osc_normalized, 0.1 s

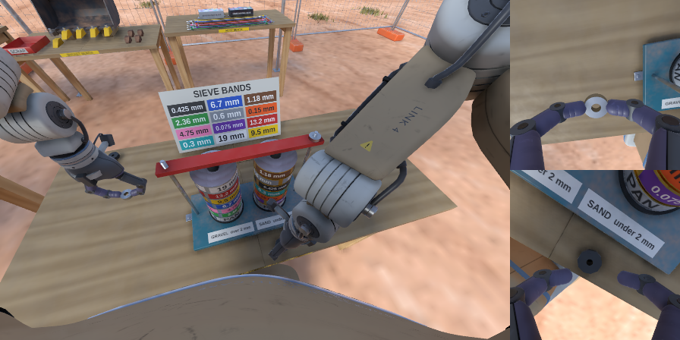R 225 -79 62, 9 8 -99, 72 -69 1, 50, tips 0 -34 132, 0 33 132. L 300 335 155, -1 1 -100, 15 -99 -1, 21, tips 0 21 130, 0 -17 130. Base. Camera 97 4 548, 60 1 -80, 2 -100 0

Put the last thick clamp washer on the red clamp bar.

[-0.007, 0.008, -0.027, 0.001, -0.004, -0.002, 0.20, 0.000, 0.000, 0.000, 0.000, 0.000, 0.000, 0.050, -0.063, 0.117, 0.001, -0.003, 0.005, 0.90, 0.000, 0.000, 0.000, 0.000, 0.000, 0.000, 0.000, 0.000, 0.000]
